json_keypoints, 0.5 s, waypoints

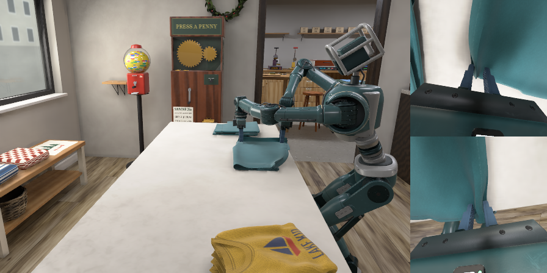R 353 -43 816, 4 8 -100, 36 -93 -6, 22. L 561 36 816, -5 3 -100, -36 93 5, 22. Base. Camera 34 1610 1296, 41 -87 -27, -90 -43 0
{"right": {"points": [348.9, -52.1, 935.5, 345.7, -23.3, 817.2, 360.7, -62.2, 814.7]}, "left": {"points": [567.2, 32.6, 936.2, 553.1, 55.6, 817.4, 568.2, 16.2, 815.5]}, "base": [0.0, 0.0, 0.000]}

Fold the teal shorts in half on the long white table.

{"right": {"points": [349.8, -51.6, 928.1, 345.0, -22.4, 810.8, 356.1, -51.3, 807.3]}, "left": {"points": [567.1, 36.5, 930.1, 552.9, 58.1, 811.8, 564.4, 28.3, 809.3]}, "base": [-0.1, 0.1, 0.000]}
